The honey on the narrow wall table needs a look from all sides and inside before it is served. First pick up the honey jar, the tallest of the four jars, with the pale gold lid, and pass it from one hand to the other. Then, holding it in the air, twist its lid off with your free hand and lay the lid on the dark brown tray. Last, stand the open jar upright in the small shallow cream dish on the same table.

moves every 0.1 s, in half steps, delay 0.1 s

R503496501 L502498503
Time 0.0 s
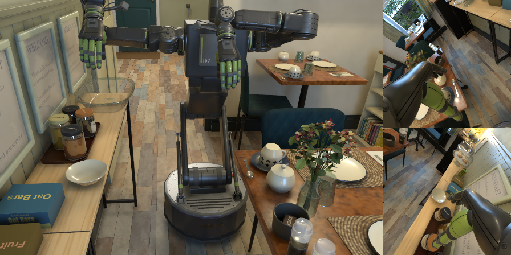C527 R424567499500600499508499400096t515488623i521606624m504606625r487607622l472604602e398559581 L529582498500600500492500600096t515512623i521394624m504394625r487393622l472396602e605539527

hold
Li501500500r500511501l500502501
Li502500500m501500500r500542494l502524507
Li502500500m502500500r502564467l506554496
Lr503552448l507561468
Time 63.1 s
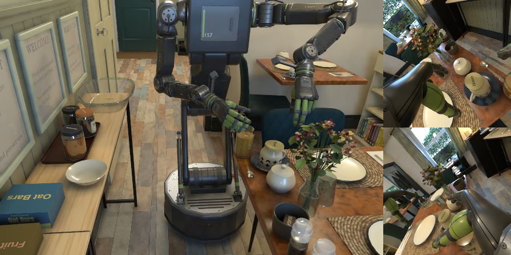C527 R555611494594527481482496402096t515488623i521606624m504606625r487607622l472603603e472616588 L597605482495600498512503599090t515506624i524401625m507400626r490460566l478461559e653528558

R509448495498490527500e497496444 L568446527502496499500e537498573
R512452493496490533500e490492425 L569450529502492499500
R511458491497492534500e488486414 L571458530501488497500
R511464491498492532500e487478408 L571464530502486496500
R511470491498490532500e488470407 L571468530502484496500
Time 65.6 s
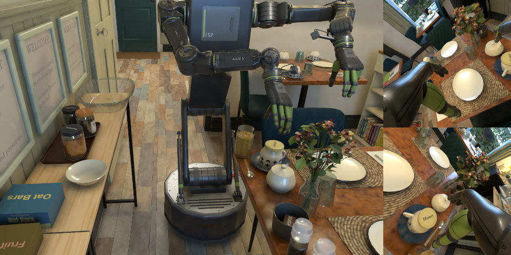C527 R577612475487599495534500406096t515488623i521606624m504606625r487607622l472603603e500570521 L634587496500600499492501600090t515506624i524401625m507400626r490460566l478461559e664531590

R499498503e507496500
hold
hold
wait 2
L496498500
R498500504 L493496500
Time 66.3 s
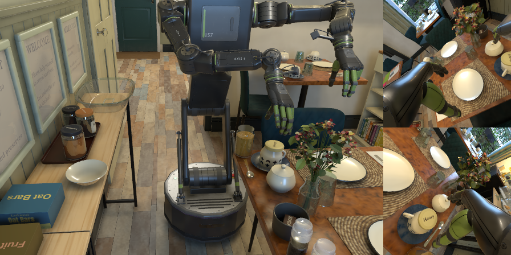C527 R578612475487599495534500406096t515488623i521606624m504606625r487607622l472603603e501570521 L633587495500600499492501600090t515506624i524401625m507400626r490460566l478461559e664531590

L494496501
R498498501
hold
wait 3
Ri501500500r500495501
Ri502500500r500472499l501486505
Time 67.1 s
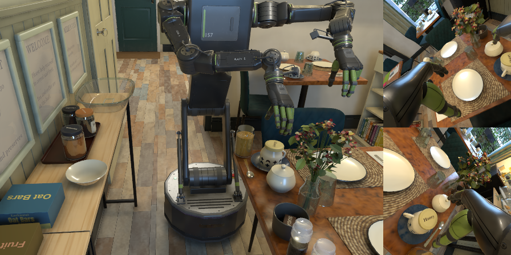C527 R578613475487599495534500406096t515488623i521606624m504606625r487607622l472603603e501570521 L633586495500600499492501600090t515506624i524401625m507400626r490460566l478461559e664531590

Ri502500500m501500500r501440477l505455501
Ri502500500m502500500r502441452l507438477
Rr505466447l505453453
Rr502492467l505482458
Rr500500488l500501478
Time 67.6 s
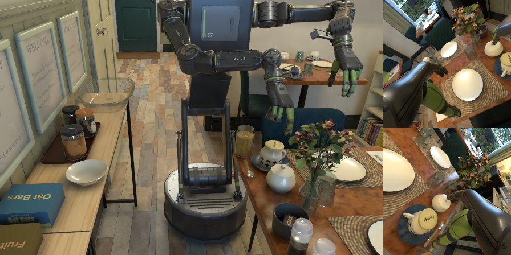C527 R578613475487599495534500406096t515488623i524606624m506606625r490540572l478537573e501570521 L633586495500600499492501600090t515506624i524401625m507400626r490460566l478461559e664531590

Rl500501493
Rr500500499l500501497
Rr500500499l501500498
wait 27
R498504501t500506501i500493501m500495500
R499512503e503494498
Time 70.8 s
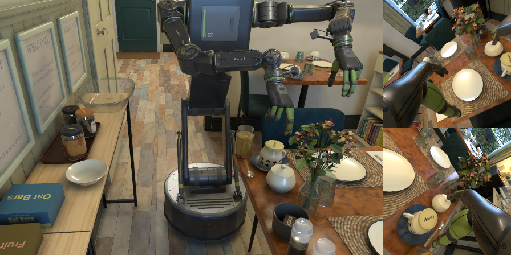C527 R578613475487599495534500406096t515488623i524606624m506606625r490540566l479539560e501570522 L633586495500600499492501600090t515506624i524401625m507400626r490460566l478461559e664531590

R499522503t500505501i500495501m500495500e505492497
R500532500t500504501i500498500m500499500e506492499
R501542502t500501500i500500501m500498500e510496501
R500546500i500501500e513506506
R500542500t500499500i500501500e513512511
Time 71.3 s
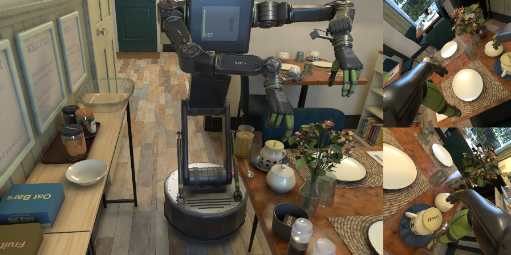C527 R578622475487599495534500406090t515496624i524599626m506601625r490540566l479539560e502569522 L633586495500600499492501600090t515506624i524401625m507400626r490460566l478461559e664531590

R501538502t500504500i500496500m500495500e514514512
R499532503i500496500m500495500e511512510
R499524503i500496500
R498516501t500504500i500499500m500498500
R498508501t499500500i500499500
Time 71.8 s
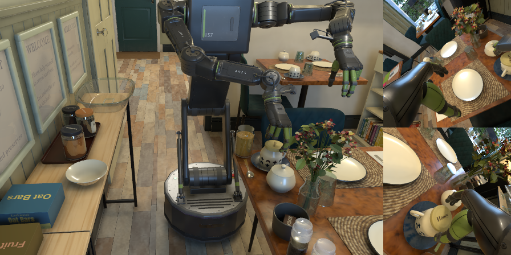C527 R579632475487599496534500406081t515499624i524595626m506595625r490540566l479539560e504572524 L633586495500600499492501600090t515506624i524401625m507400626r490460566l478461559e664531590

R497502502
hold
hold
Rt500505500i500496500m500495500
hold
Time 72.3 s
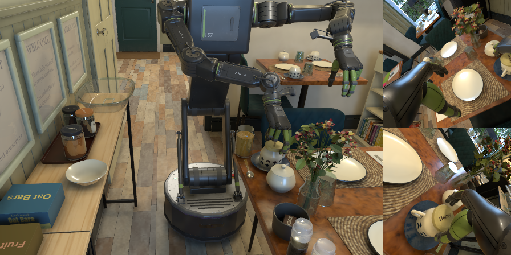C527 R579633475487599495534500406079t515500624i524594626m506594625r490540566l479539560e503572524 L633586495500600499492501600090t515506624i524401625m507400626r490460566l478461559e664531590

Rt500505500m500495500
Rt500505500i500496500m500495500
Rt500505500m500495500
Rt500505500i500496500m500495500
Rt500504500i500496500m500495500
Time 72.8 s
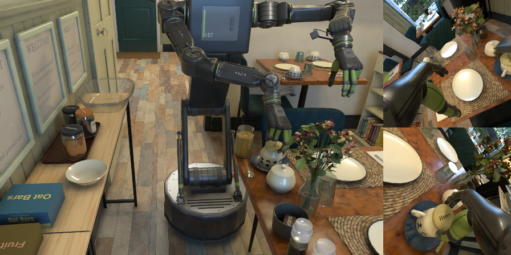C527 R579633475487599495534500406063t515508624i524586626m506585625r490540566l479539560e503572524 L633586495500600499492501600090t515506624i524401625m507400626r490460566l478461559e664531590

Rt500499500i500496500m501500500
Rt500499500i500496500m500501500
Ri500496500
Rt500508500i500498500m500496500
Rt501524498i499491499m500489498r500500498l500500498
Rt503538493i499484498m500482496r500500497
Rt503541490i498480497m499480495r500500497l501500497
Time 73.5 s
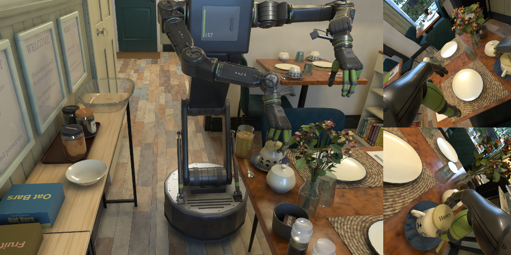C527 R579633475487599495534500406060t515509624i524584626m506584625r490540565l479539559e503572524 L633586495500600499492501600090t515506624i524401625m507400626r490460566l478461559e664531590

Rt504541490i498478497m499479495r500500497
Rr500500497l501501497
Rm500479495r500500497
Rr500500497l500500498
Rr500500497l500500498
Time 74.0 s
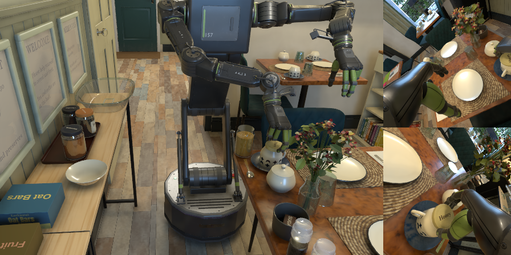C527 R579633475487599496534500406058t515510625i524583625m506583625r490540560l479540554e503572524 L633586495500600499492501600090t515506624i524401625m507400626r490460566l478461559e664531590

hold
R497490502t503541489r500501498l500501498
R494480501
R493464500
R491450501i498477496r499501499l500501499
R485440502e483462475
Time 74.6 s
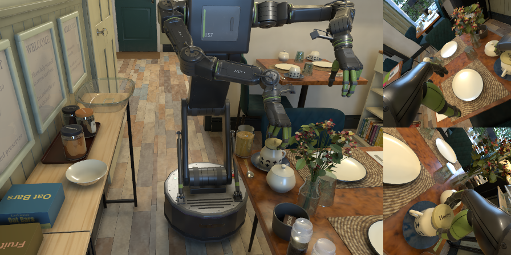C527 R578627474487599495534500406058t515511624i524584625m506583625r491541557l479541552e501570522 L633586495500600499492501600090t515506624i524401625m507400626r490460566l478461559e664531590

R474436504e473454470
R460436508r500502499e459464474
R443440511
R428442513
R416444515
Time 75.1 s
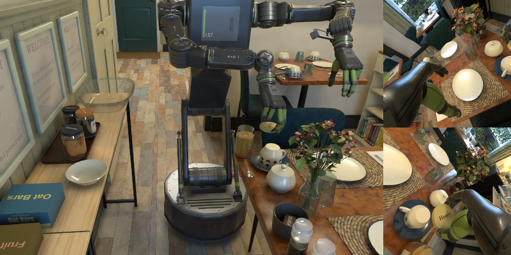C527 R568611476488599495534499406058t515510624i524583625m506583625r490543556l478542551e486562515 L633586495500600499492501600090t515506624i524401625m507400626r490460566l478461559e664531590

R410446517
R407448516
R407454516501502502500
R404460515
R402468515501502502500
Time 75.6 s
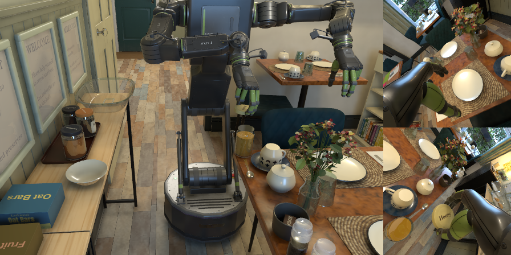C527 R543597480487599495534499406058t515510624i524583625m506583625r490543556l478542551e462558514 L633586495500600499492501600090t515506624i524401625m507400626r490460566l478461559e664531590

R398478512501504502500
R395488512501506502500
R395496512501506502500
R395500512501506502500
R394500510501506502500
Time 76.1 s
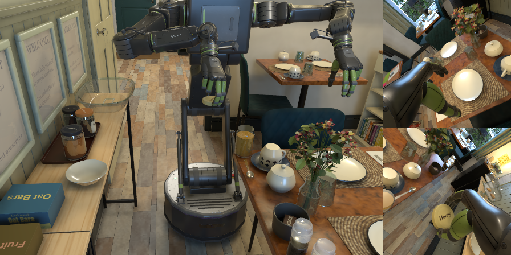C527 R515593484486599495530500404058t515510624i524583625m506583625r490543556l478542551e437557524 L633586495500600499492501600090t515506624i524401625m507400626r490460566l478461559e664531590

R394498510501506502500e415482556
R395498512501506502500e416476562
R395498512500506500500
R395500512500508500500
R394498510499508503500
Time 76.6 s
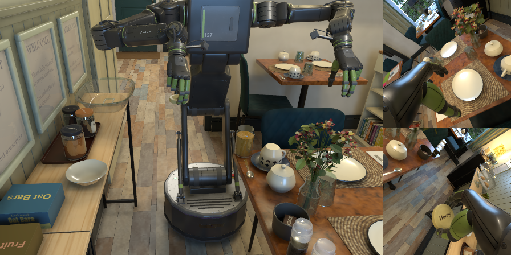C527 R486593486485599496524500403058t515510624i524583625m506583625r490543556l478542551e414552543 L633586495500600499492501600090t515506624i524401625m507400626r490460566l478461559e664531590

R394500510499506503500
R396502506501506502500
R395504504501506502500
R395504500500506500500
R396506497498508501500
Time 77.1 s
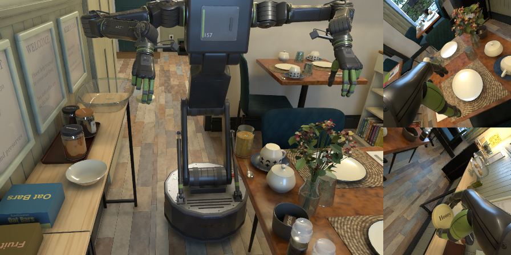C527 R457594488483598497518500402058t515510624i524583625m506583625r490543556l478542551e401544565 L633586495500600499492501600090t515506624i524401625m507400626r490460566l478461559e664531590

R396508494498508501500
R396510494501506502500
R396508494499506503500
R397508496498506501500
R403510498498506501500
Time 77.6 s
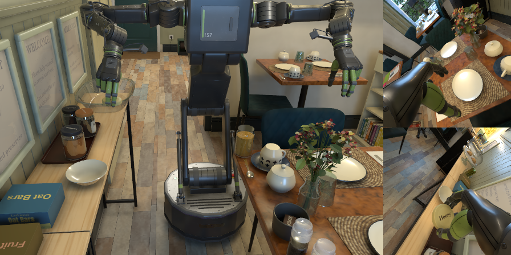C527 R428597486482598498512500401058t515510624i524583625m506583625r490543556l478542551e398537579 L633586495500600499492501600090t515506624i524401625m507400626r490460566l478461559e664531590

R408512499
R416514499501502502500
R423516500500502500500
R429518503498502501500
R435518504
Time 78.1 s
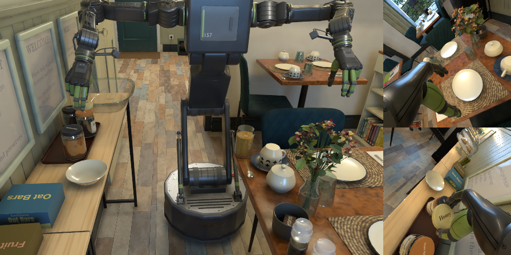C527 R404601486482598498509500400058t515510624i524583625m506583625r490543556l478542551e397535583 L633586495500600499492501600090t515506624i524401625m507400626r490460566l478461559e664531590

R442518504
R451514504
R466508502
R480504502
R492502502
